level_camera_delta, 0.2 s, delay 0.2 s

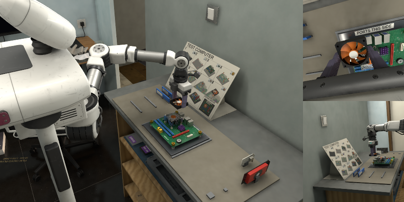R 132 705 1066, 0 100 1, 53 1 -85, 65. Base. Camera 827, 0 55 84, 100 0 0

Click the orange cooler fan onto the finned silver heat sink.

R471514436499501501490 B500500500
